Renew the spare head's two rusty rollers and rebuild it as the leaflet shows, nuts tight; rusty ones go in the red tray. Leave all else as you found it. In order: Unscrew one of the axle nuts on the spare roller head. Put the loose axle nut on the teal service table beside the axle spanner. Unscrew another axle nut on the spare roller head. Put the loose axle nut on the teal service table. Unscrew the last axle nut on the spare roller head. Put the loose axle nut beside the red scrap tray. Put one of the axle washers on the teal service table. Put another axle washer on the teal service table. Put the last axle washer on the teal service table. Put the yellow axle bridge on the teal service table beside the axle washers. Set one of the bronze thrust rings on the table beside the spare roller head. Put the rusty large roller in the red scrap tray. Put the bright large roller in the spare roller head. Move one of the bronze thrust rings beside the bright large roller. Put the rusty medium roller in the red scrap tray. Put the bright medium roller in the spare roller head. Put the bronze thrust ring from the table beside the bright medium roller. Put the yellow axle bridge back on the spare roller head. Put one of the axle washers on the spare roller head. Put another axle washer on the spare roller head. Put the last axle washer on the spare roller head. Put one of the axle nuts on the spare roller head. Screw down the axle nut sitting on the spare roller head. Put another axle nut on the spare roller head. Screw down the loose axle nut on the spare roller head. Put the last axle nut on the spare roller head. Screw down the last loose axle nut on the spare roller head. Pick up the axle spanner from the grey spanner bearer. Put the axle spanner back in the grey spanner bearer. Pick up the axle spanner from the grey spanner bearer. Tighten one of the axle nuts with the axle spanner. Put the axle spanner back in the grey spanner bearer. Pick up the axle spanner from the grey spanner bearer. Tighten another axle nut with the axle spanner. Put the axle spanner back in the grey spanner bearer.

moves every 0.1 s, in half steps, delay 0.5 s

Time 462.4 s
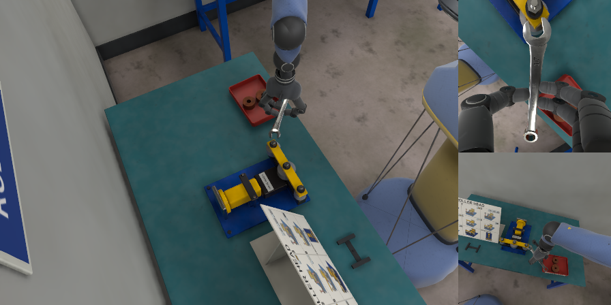C559 R521768447498600501406497534012t500481658i515516660m485515660e536630540

R500490486e496516501
R500494486e494524501
R502498488e495526505
R501500492e497524506
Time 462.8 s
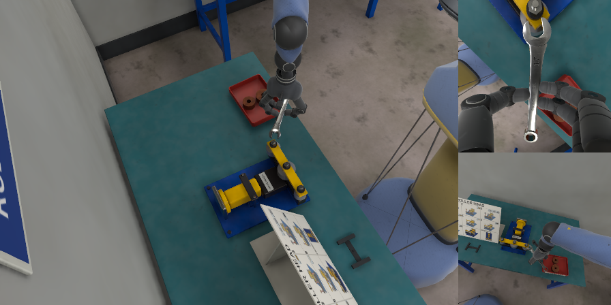C559 R521768447497600501406497534012t500481658i515516660m485515660e536630540

Re500524512
R503498494e500526512
R503498492500502502500e499522508
R506498491500506502500e498514502
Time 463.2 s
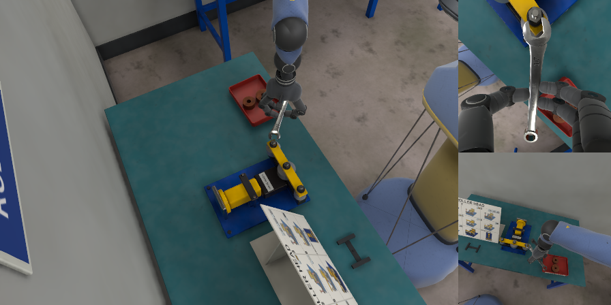C559 R521767445497600501406497534012t500481658i515516660m485515660e534633539

R507496493500508500500e498508498
R507496495
hold
hold
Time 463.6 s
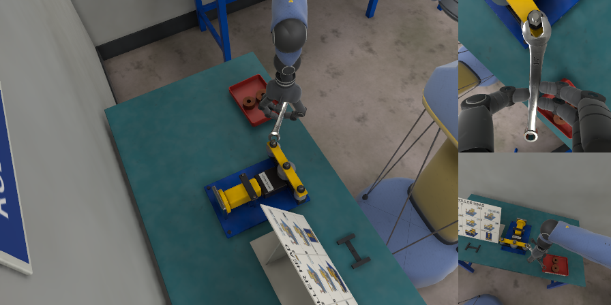C559 R521768444497600501406497534012t500481658i515516660m485515660e533638540

R507498495500508500500
R510500490500514500500
R504498490502504500500
R497496495502492500500
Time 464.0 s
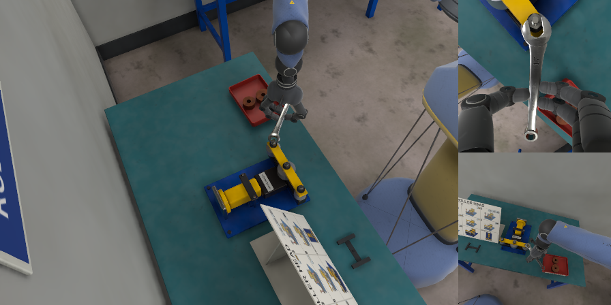C559 R522768442497600501408496538012t500481658i515516660m485515660e533638539

R494496497500490500500
R498498498
R503498496500500500500
R505496493500504500500
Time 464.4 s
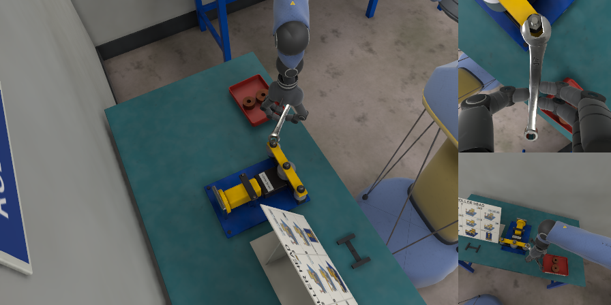C559 R523768441497600501410496543012t500481658i515516660m485515660e531638537

hold
hold
hold
R522496490500526502500
